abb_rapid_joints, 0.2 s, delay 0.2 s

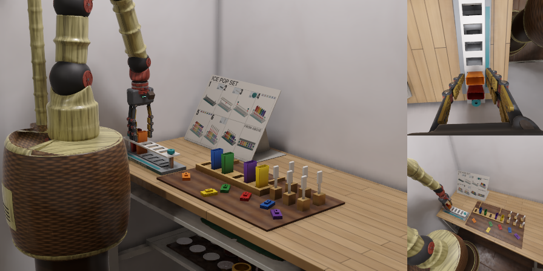R joints -43 8 41 104 -1 26 -58, 362 309 98, 0 -1 -100, -98 -21 0, 58. Torso joints 264. Base. Camera -406 -1923 767, 40 87 -28, 91 -42 0
MoveAbsJ [-43.2,8.3,41.2,104.3,-0.8,26.1,-58.1], vmax, fine, tool0;
g_MoveTo 58.3;
Set_torso [264.4];
Set_base [0.0,0.0,0.0];

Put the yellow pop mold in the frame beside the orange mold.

MoveAbsJ [-42.5,5.3,39.4,105.7,-0.7,29.4,-58.9], vmax, fine, tool0;
